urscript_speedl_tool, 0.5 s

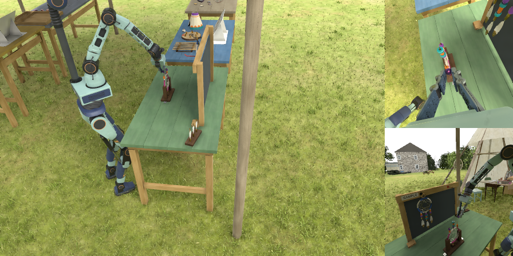R -278 1078 2097, 9 85 52, 99 -1 -16, 18. Base. Camera 1360, -3 62 78, 100 5 0

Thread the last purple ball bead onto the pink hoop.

speedl(in_tool([0.035, -0.016, 0.044, 0.00, 0.00, 0.00]), a=5)
rq_move(234)
set_base([0.000, 0.000, 0.000])
